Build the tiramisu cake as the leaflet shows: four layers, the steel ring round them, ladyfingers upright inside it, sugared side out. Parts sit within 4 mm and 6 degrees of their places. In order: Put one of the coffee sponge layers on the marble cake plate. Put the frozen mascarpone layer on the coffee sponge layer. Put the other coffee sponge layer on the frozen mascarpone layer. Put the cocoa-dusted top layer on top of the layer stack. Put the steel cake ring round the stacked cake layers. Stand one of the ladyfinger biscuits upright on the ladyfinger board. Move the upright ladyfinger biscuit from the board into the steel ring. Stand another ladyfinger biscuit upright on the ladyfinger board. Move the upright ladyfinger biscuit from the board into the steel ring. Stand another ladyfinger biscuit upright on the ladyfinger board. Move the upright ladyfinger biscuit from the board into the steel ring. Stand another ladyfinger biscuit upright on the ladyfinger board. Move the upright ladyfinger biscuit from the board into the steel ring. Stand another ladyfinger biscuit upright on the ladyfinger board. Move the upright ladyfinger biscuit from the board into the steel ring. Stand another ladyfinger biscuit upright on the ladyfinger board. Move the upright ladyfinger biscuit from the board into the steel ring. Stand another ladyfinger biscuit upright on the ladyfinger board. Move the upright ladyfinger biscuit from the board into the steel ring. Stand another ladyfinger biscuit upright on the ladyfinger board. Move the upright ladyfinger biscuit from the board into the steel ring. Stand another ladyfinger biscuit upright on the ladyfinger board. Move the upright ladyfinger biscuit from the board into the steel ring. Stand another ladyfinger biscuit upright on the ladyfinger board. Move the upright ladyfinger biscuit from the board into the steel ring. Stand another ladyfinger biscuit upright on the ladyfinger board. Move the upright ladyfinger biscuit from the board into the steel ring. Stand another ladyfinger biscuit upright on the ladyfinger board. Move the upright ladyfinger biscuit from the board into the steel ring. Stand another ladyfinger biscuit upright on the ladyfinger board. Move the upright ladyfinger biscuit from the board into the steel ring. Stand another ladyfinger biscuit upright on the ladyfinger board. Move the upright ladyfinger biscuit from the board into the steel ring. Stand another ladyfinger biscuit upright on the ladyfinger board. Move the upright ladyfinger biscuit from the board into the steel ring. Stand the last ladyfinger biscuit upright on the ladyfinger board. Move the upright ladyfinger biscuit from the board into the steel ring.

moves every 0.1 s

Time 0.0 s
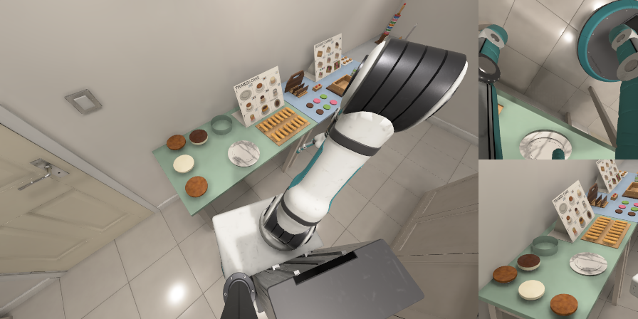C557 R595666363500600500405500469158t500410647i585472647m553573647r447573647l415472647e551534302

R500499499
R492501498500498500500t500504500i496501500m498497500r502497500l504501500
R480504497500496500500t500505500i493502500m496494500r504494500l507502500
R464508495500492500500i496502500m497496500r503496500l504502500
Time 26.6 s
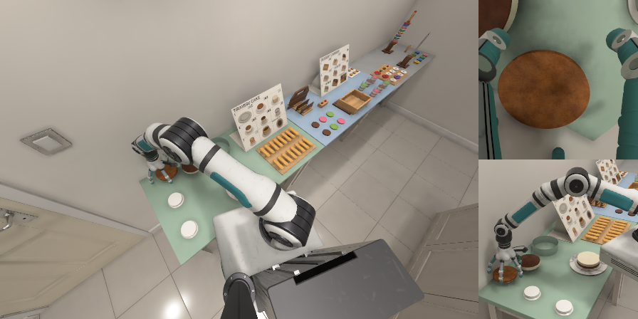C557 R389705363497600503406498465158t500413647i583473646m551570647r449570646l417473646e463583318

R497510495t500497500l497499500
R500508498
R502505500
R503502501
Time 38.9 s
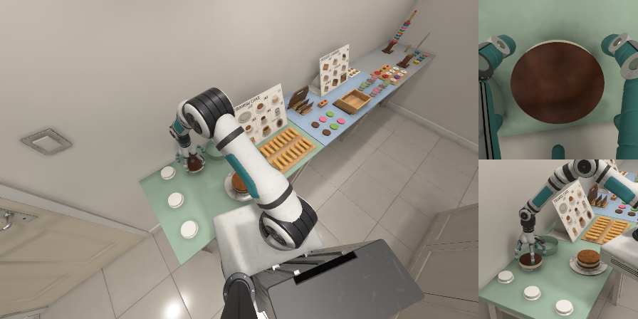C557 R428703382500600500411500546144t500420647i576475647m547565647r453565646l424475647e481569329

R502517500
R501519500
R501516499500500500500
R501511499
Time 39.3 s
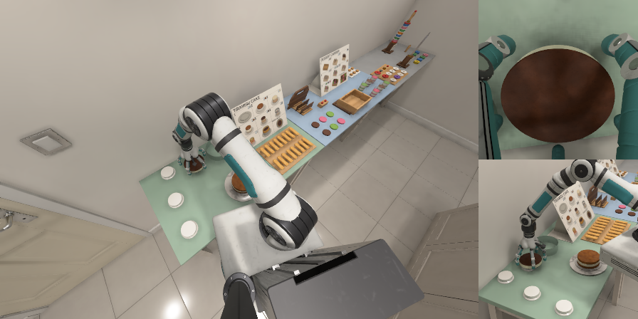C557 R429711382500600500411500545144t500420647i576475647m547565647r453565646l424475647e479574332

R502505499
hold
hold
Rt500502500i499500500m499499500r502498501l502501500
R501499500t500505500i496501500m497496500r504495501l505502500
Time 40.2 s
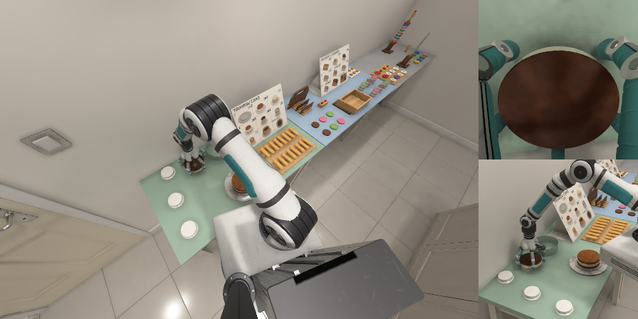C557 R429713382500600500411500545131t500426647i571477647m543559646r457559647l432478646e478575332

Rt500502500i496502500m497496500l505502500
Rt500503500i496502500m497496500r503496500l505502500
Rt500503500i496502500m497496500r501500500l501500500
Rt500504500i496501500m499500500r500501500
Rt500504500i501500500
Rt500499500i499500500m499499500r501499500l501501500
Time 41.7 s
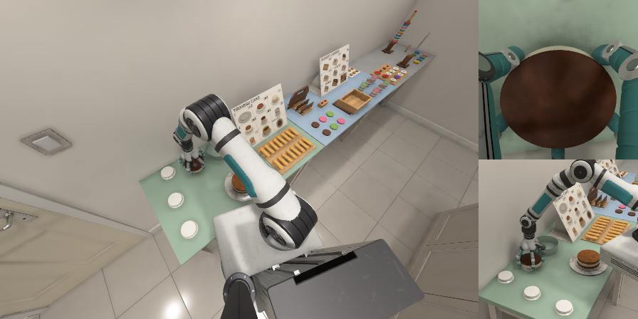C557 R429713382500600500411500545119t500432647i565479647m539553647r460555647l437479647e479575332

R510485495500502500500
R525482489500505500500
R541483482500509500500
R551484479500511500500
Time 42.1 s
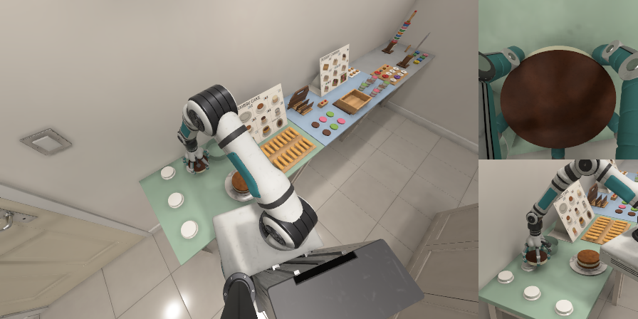C557 R439707377500600500415500552119t500432647i565479647m539553647r460555647l437479647e484565329

R554485477500512500500
R555487476500513500500
R555488476499514499500
R555488477499514499500
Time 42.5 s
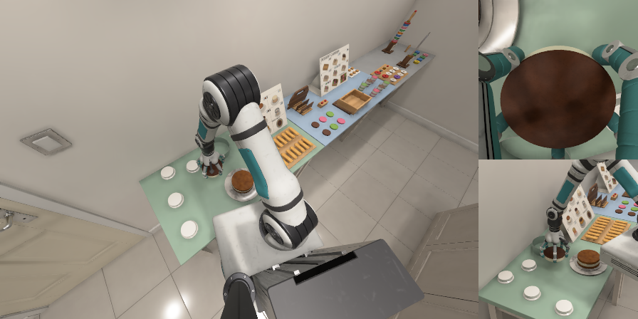C557 R462701367499600500427499568118t500432647i565479647m539553647r460555647l437479647e496552324

R555489477500515499500
R555490476500516499500
R554491476500516500500
R553493477500517500500
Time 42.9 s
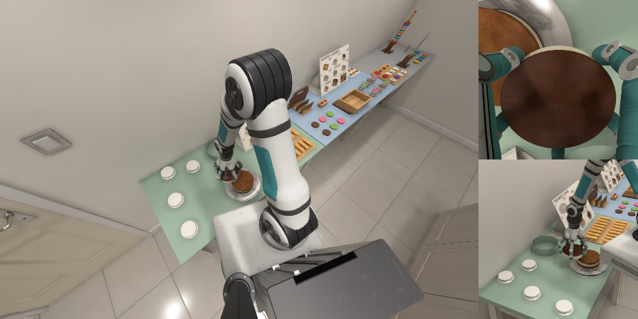C557 R485697357499600500444499583118t500432647i565479647m539553647r460555647l437479647e509543319

R551496478499518499500
R539501483499514499500
R525505489500509499500
R513504495500505499500
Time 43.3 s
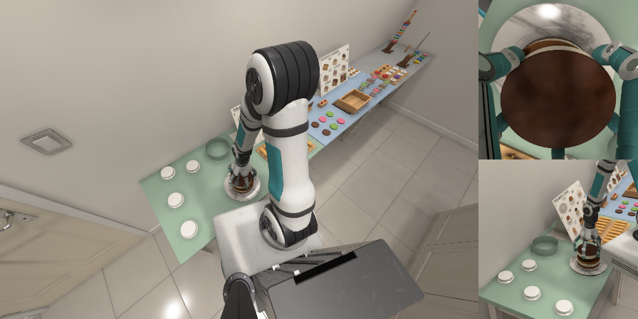C557 R502698350500600500463500593118t500432647i565479647m539553647r460555647l437479647e516540317

R504501498
hold
hold
R502503500
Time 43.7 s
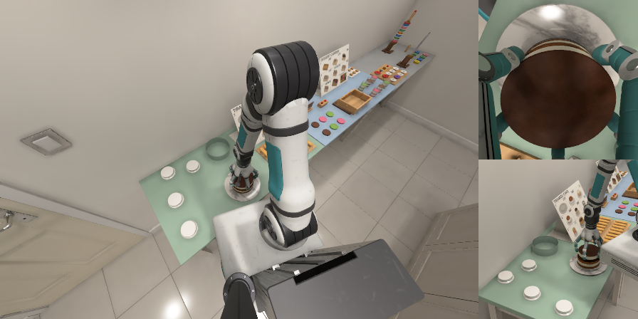C557 R503698349500600500465500594118t500432647i565479647m539553647r460555647l437479647e516540317

R502508500
R502510500
R501508501
R501505500
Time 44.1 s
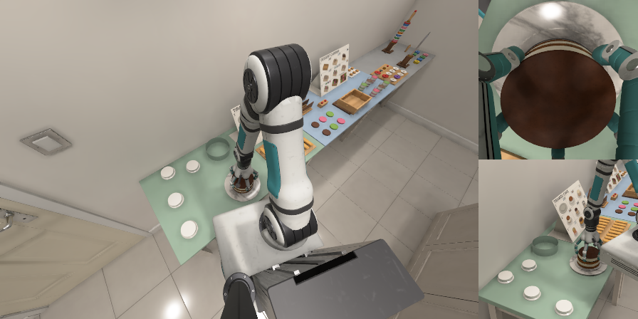C557 R503703349500600500465500594118t500432647i565479647m539553647r460555647l437479647e515543321

R501503499t500507500i488504500m494493500r507490500l510504500
R501501499t500502500i496501500m498498500r502497500l503501500
Rt500499500i501500500m500501500r500501500l499500500
R501500500500500501500
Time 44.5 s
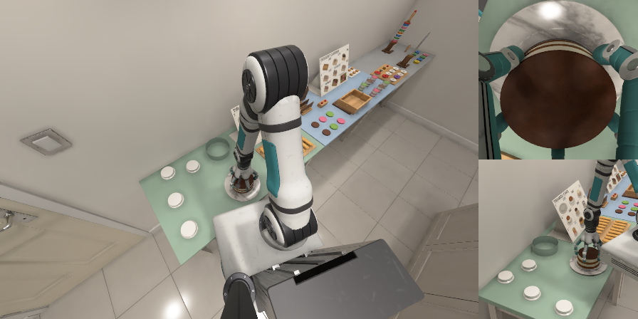C557 R503704350500600500465500593121t500431647i566478647m539554647r459556647l436479647e514543322

Rt500499500i501500500m501500500r500501500
Ri501500500m501500500r500501500l499500500
R501499499t500497500i502499500m501502500r498502500l498499500
Rt500493500i506498500m504506500r496505500l493498500
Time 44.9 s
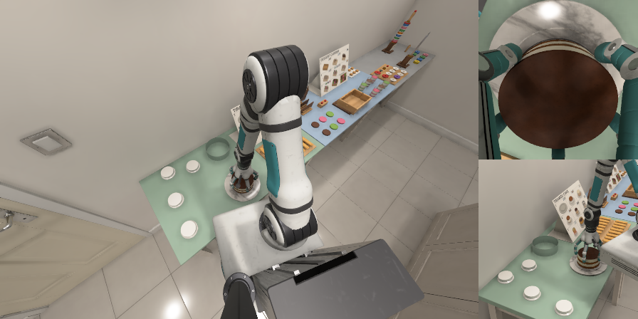C557 R503703350500600500465500593126t500428647i568478647m541556647r458558647l433478647e515543322

Ri506498500m505508500r496505500l492498500
Rt500497500i504499500m503505500r498503500l495499500
Ri501500500l499500500
Ri499500500
Rm500499500
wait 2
Rt500498500i502500500m501502500r499502500l498499500
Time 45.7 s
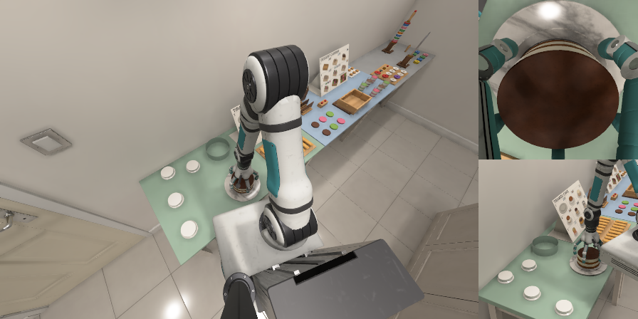C557 R503704350500600500465500593137t500424647i572476647m545561647r455562647l428477647e515543322

Rt500487497i513496497m508511497r492511497l487496497
Rt500474491i527491491m516523491r483523491l473491491
Rt500467484i534489484m521529484r479529484l466489484
Rt500473484i528491484m517524484r483523484l472491484
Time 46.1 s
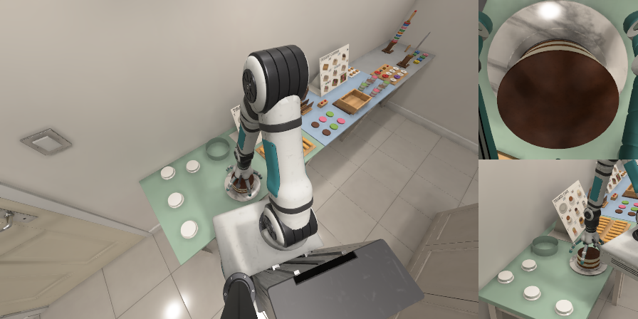C557 R503704350500600500465500593158t500393635i602467636m563587636r437587636l398467636e515543322

hold
Rt500494495
hold
hold
R501489499
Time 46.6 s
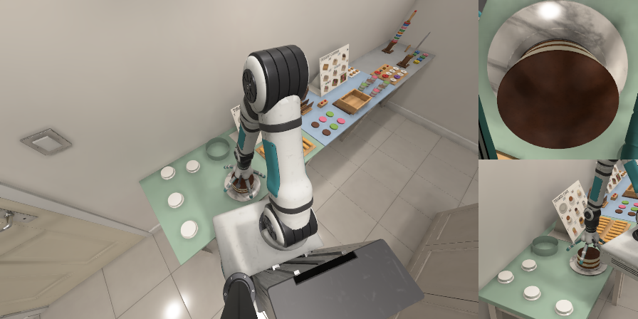C557 R503703350500600500465500593158t500383627i613463628m569596629r431595629l387463628e515543322

R501479500t500502501i498501501m499498501r501498501l502501501
R497478506500499500500t500506504i494502504m496495504r504495504l506502504
R491483515500498500500t500509507i491503506m495492506r506493506l509503506
R481490530500498500500t500510508i490503506m494492506r506492506l510503506
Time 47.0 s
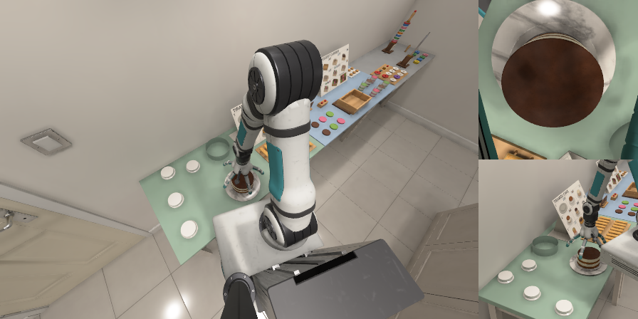C557 R501695353500600500463500593158t500388631i607465632m566591633r435590633l393466632e517539316

R474496541500497500500t500511508i489503507m494491507r507491507l510503507
R469500548500497500500t500501500i499500500m499499500r500500499l501500500
R468501550500497500500t500503502i495502503m496495503r503496502l506502503
R468502551500497500500t500500501i498501502m498498502r501499502l502501502
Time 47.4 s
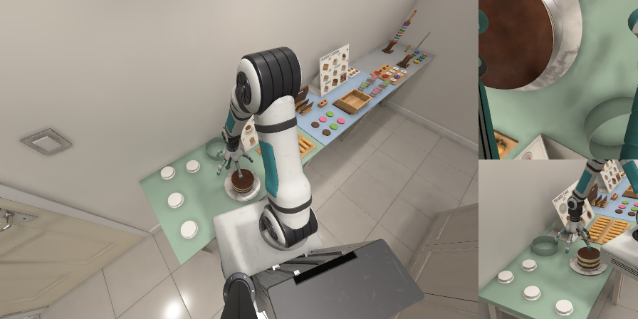C557 R488695373500600500459501591158t500395636i600467637m561584637r439584637l401468637e511545324

R467502550t500502502i497501503l503501503
R467503550501498501500t500503503i497501503m499499502r501498502l502501502
R468504550501498501500t500501501i498501501m500499500l502500501
R469506549t500505503i493502504m496494504r505493504l507502504
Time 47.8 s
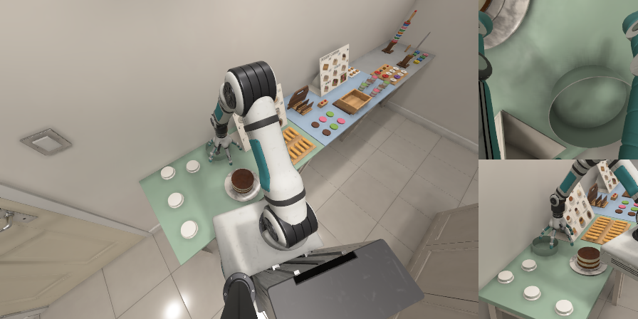C557 R474697395500600499456501590158t500398639i596469640m559582640r441582640l404469640e504557335

R471509545501499500500t500502501i499500501m499499501r501499501l501500501
R478511534501498500500t500503502i496501502m498498502r502497502l503501502
R487512521t500500501i501500499m501501499r499502499l498500499
R495507510
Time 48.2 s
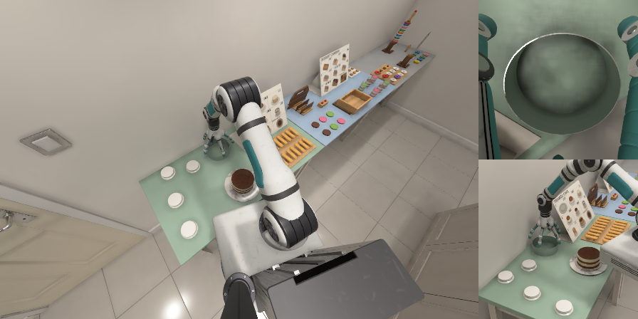C557 R464702410501600499455501589158t500401641i592470642m558579641r443579642l407470642e499570343

hold
Rm500501500
Rt500500499
R501500499i501500500
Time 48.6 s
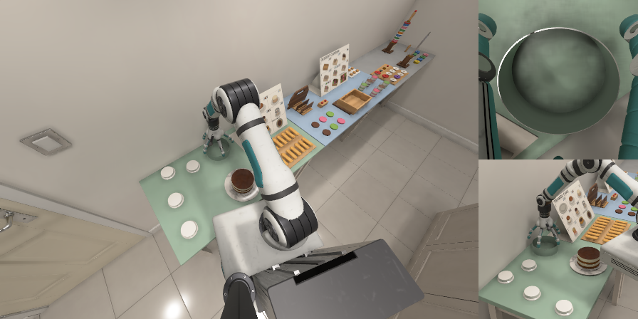C557 R463702411500600500455500589158t500401641i594470641m558581641r442580641l405470641e498571344

R501504499
R501510499
R501515499500500501500
R501516499
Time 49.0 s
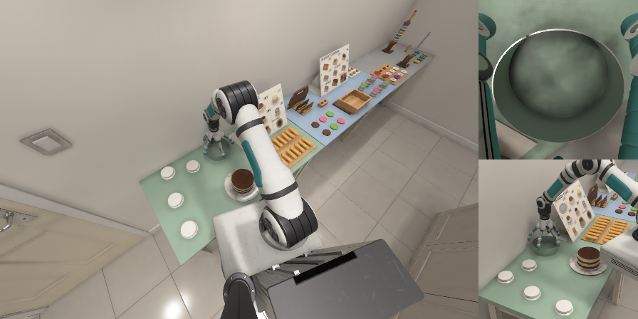C557 R463707411500600500455500589158t500400641i595469641m558581641r442580641l405470641e498574345

R501513500
R501509500
R501504500
hold
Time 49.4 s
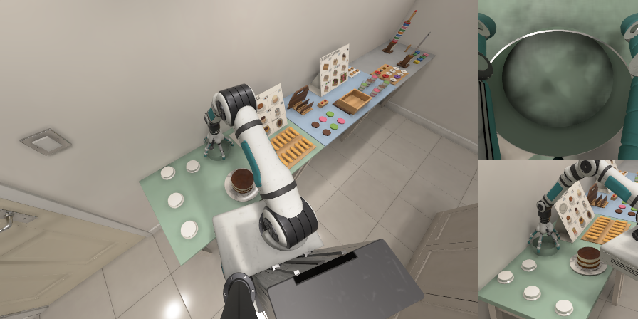C557 R463711411500600500455500589158t500400641i595469641m558581641r442580641l405470641e497577346

hold
Rt500501501i498500501m500499501r500499501l501500501
Rt500504503i495501503m498496503r502497503l505501503
R501499499t500504503m497496503r502496503
Rt500504502m497495503r503495503l505501503
Rt500504502i496501503m497496503r504495504l504501503
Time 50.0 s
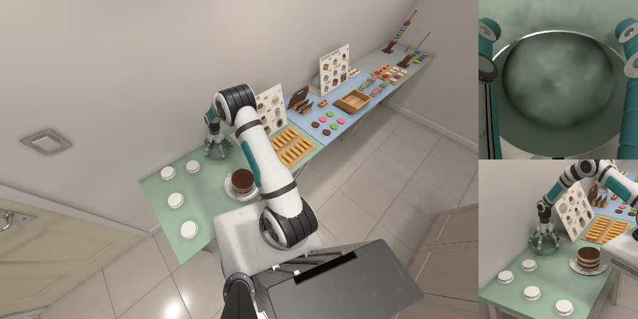C557 R463711411500600500455500589158t500405644i591470643m556577644r444577644l410471644e497577346

Rm497496503r503496503l504501503
Ri496502503m497496502r503496502l505502502
Rt500502501i494502501m497496501r504495500l507502501
Rt500503502i493503501m497496501r503496500l506502501
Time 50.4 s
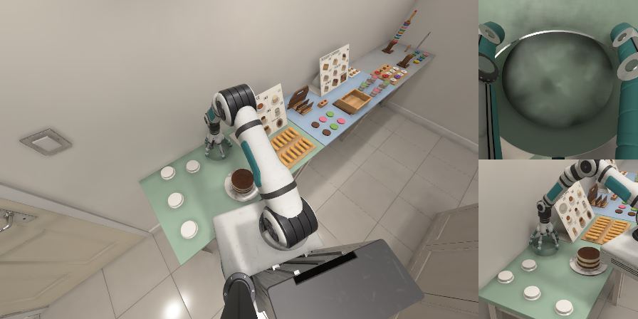C557 R463711411500600500455500589158t500408645i586472646m552572646r448572647l415472646e497577346

Rt500504501i497501500m499499500r499501500l499500500
Rt500504500i501500500l499500500
Rt500501500i497501501m499499501r502497501l503501501
Rt500502502i490503503m495493503r507491503l510503503
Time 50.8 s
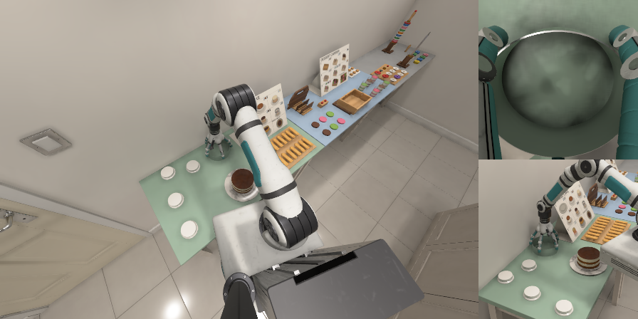C557 R463711411500600500455500589158t500411646i585472646m552572646r447573646l415472646e497577346

Rt500507503i484505504m491487504r510487503l515505504
Rt500511504i482506505m489484505r510486504l517506505
Rm490486504
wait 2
R502486498r510487504
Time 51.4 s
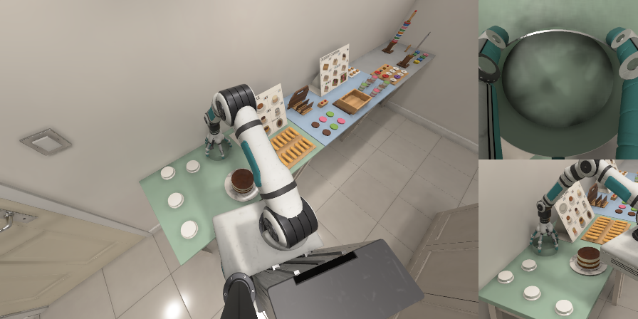C557 R463711411500600500455500589158t500411647i582473647m551570647r449570647l417473647e497577346

R505472494
R513460482501501500500
R523457467
R530463455500502500500
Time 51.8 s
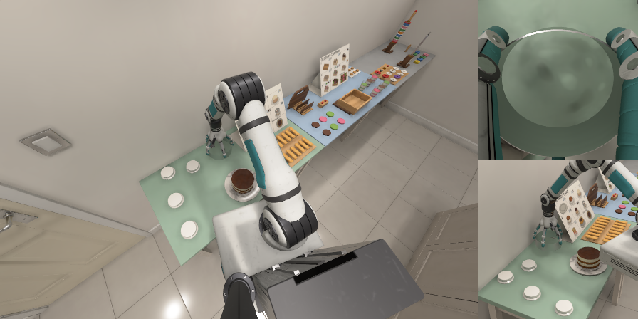C557 R468697403500600501456499590158t500412647i582473647m551570647r449570647l417473647e502562338

R534473448
R536482446499502500500
R537487445499502500500
R537490444499503499500
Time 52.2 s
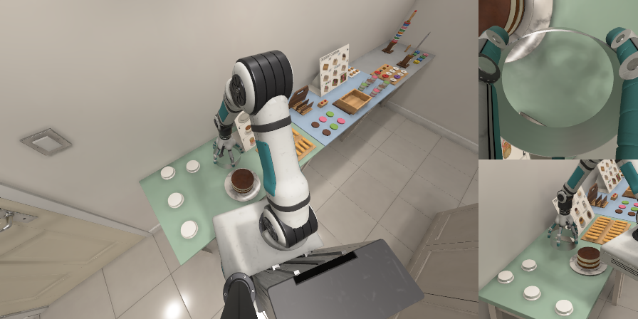C557 R483688380499600501458499591158t500412647i582473647m551570647r449570647l417473647e511545323

R537491444499503499500
R537494445499503500500
R535497447499503500500i484507504m491486504l517505504
R528503459499503499500
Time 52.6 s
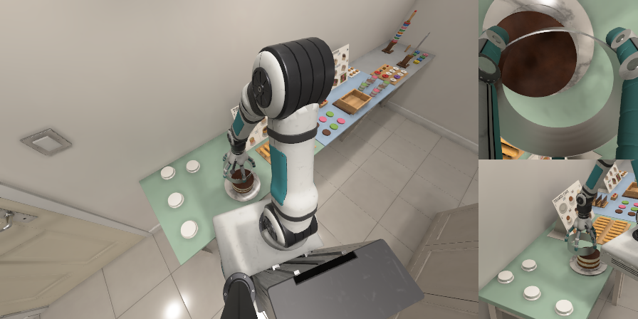C557 R498686357499600500463499593158t500412647i582473647m551569647r449570647l417473647e519536309

R519507473
R509505487500501500500
R503501496500501500500
hold
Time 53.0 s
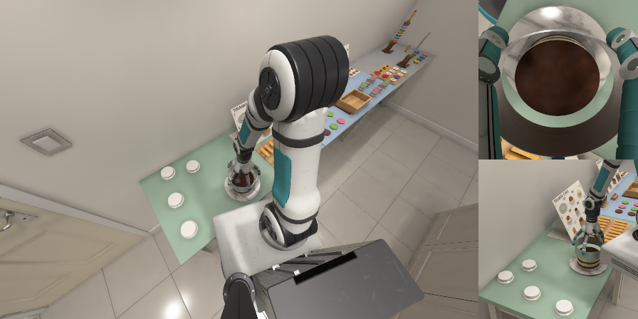C557 R503689349500600500465499594158t500412647i582473647m551569647r449570647l417473647e520535307

hold
R501510500
R501522500499499500500
R501530500
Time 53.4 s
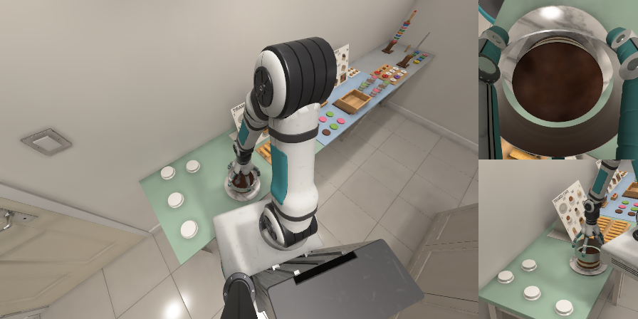C557 R503694350500600500464500593158t500412647i582473647m551569647r449570647l417473647e518537313

R501531500
R502529499t501510503m492485504r510486504l516504504
R502524499
R501514499
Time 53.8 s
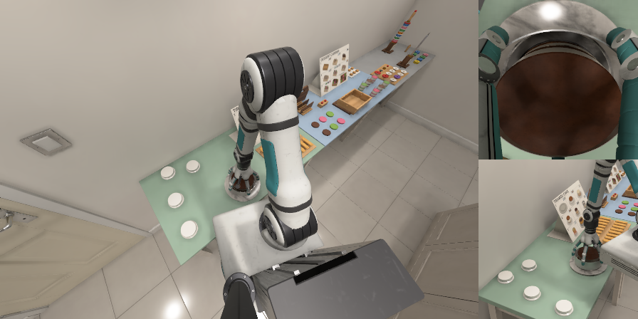C557 R503707350500600499464501593158t500412647i582473647m551569647r449570647l417473647e513546325

R501506499t501507502i488505503m494489503r507489503l512503503
Rt500502500i496502501m498496501r502496501l504501501
Rt500499500i500500501m500500501r500501500l499500500
Ri500500501m500500501r500501500
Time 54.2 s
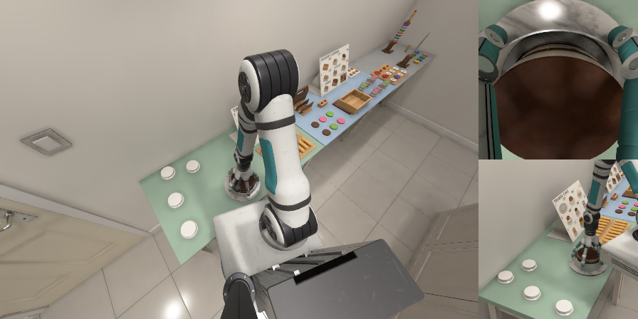C557 R503708350500600499464501593158t500410647i585472646m552571647r448571646l415472646e513547327

Ri500500501m500500501r500501501
R501499500t500499500i500500501r500500501l500500501
Rt500497498i502499499m501502499r499502500l498499499
Rt500495497i505499498m503504498r497504498l495498498
Ri505499497m503505497l495499498
Rt500499499i503499498m502503498l497500499
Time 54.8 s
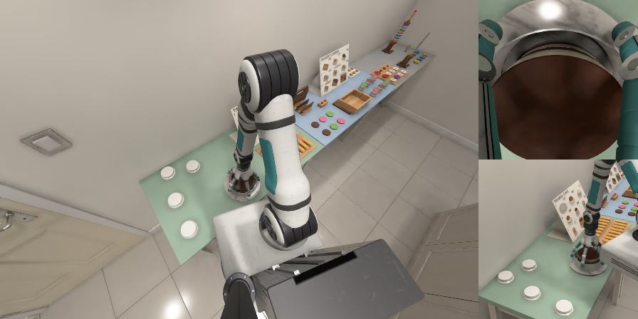C557 R503708350500600499464501593158t500405644i589471645m555575645r446575645l411471645e513547327

Ri501500499
hold
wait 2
R501485499
R501470499
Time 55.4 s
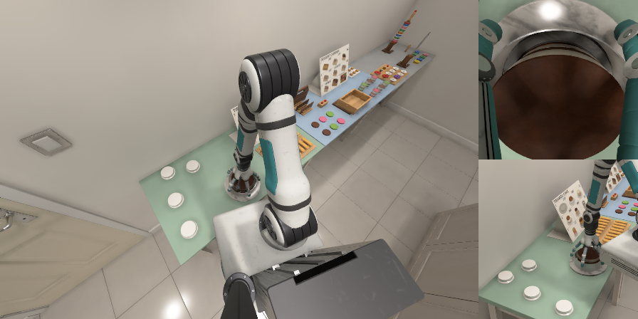C557 R503706349500600499464501593158t500405644i590471644m556576644r445576645l410471645e513545324

R501465499
R502469499
R501481500
hold
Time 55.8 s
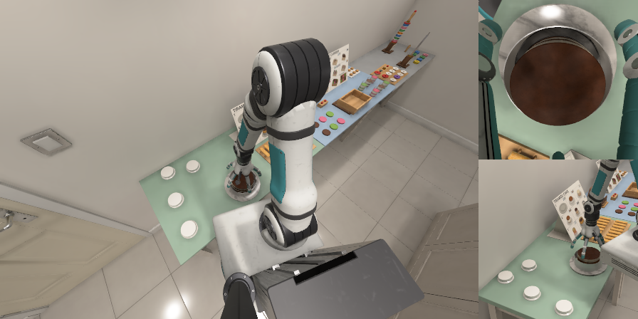C557 R503694350500600500464500593158t500405644i590471644m556576644r445576645l410471645e518537313

hold
hold
hold
Rt500501501i504499499m499500500l496499498
Rt500502502i509497495m499499501r501499501l489496494
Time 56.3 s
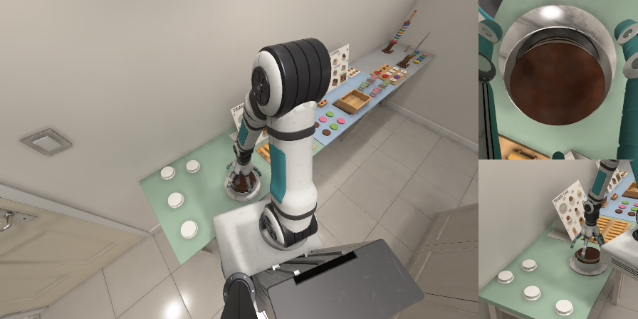C557 R503694350500600499464501593158t500406644i591471644m555576644r445576645l410471644e518537313

Rt500504502i516495490m498498502r502498502l483494489
Rt500504502i517494488m498497502r502497502l486495491
Ri514495490l489496492
Rl493498494
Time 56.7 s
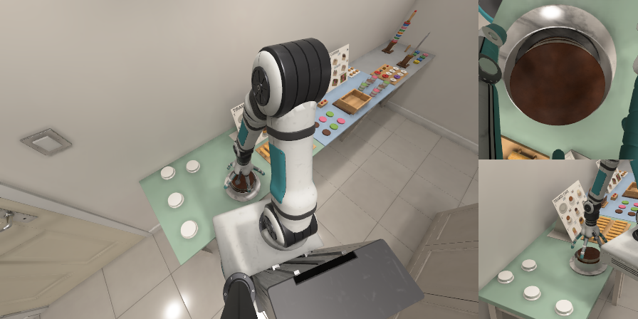C557 R503694350500600499464501593158t500410647i609464632m553574646r447574646l392465634e518537313

Ri503499497l495498495
hold
Rt500501500m499498500r501498500
R502498501t500505500m497495500r503495500
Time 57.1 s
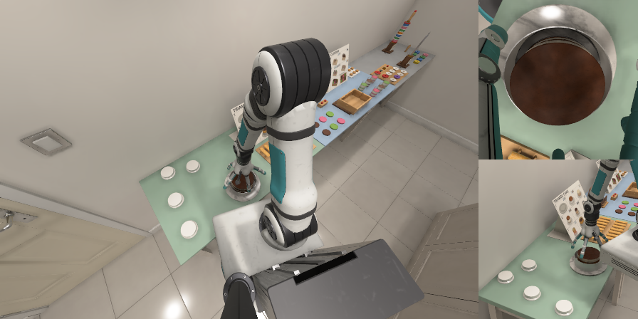C557 R503694350500600499464501593158t500411647i612463629m553572646r447573647l388463629e518537313

R503496502t500508500m495493500r505493500
R504496505499500499500t500510500m494492500r506492500
R506497508498500499500t500510500m494492500r506492500
R508499511498499499500t500507500m494492500r506492500
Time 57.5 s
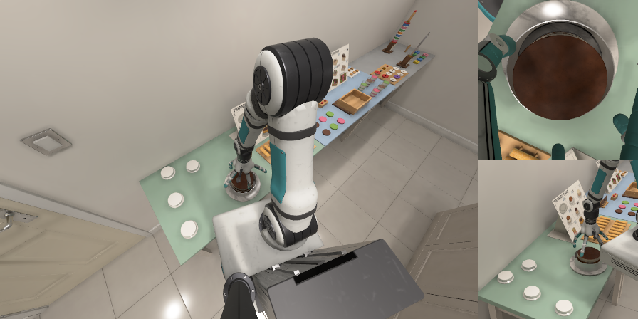C557 R504693352501600498464503593140t500422647i612463629m546563647r454563647l388463629e519537314

R509500514497499498500t500506500m494491500r506492500
R510501516496499498500t500505500m493491500r506491500
R511502517496498498500t500506500m493491500r506491500
R512502518497498497500t500507500m493491500r506491500
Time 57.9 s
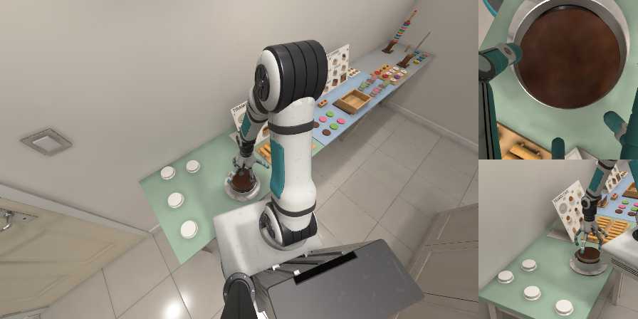C557 R508693359504600492462509592117t500430647i612463629m538552647r462552647l387463629e520540319

R512502518497498497500t500508500m493491500r507491500
R512503518496498498500t500508500m493491500r507491500
R512503518496497498500t500508500m493490500r507491500
R512503518496497498500t500508500m493490500r507491500
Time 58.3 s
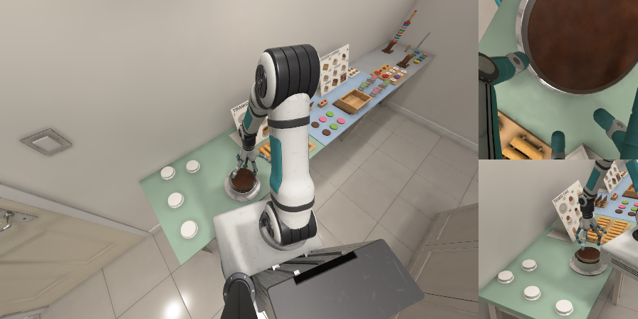C557 R513695367508599487459515590093t500440647i612463629m530541647r470542647l387463629e521544326

R511503518496497497500t500508500m493490500r507491500
R511504518496497497500t500509500m493491500r507490500
R511504518496497498500t500510500m497496500r503495500
R512504518496497498500t500511500m498497500r503495500
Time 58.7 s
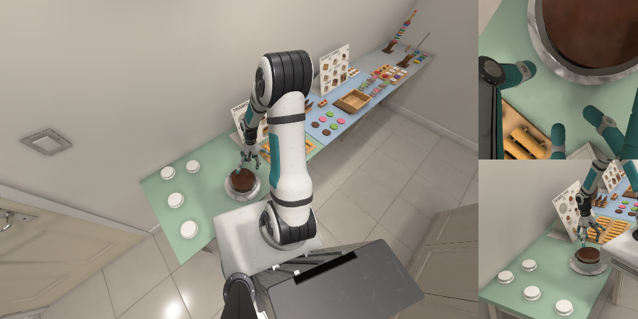C557 R518697375512597481456523587068t500451647i612463629m522531647r477531647l387463629e522550333

R512504517496497497500t500511500m499498500
R511504517496497497500t500507500
R511504518496497498500t500503499
R511504518496497498500t500503500
